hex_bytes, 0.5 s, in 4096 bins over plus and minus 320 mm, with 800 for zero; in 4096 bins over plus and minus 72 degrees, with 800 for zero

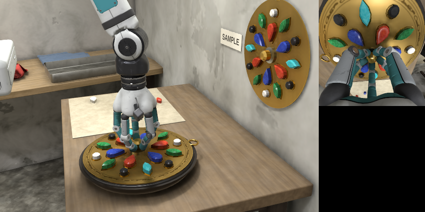R -68 401 742, 0 100 0, -70 0 71, 22, tips 0 -19 146, 17 -7 146, 12 15 147, -11 16 146, -19 -5 146. Base. Camera 470, -1 38 93, 100 3 0

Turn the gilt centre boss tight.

8017FA7FD800801E56F38800800800800800800800800800800800800800800800800800800
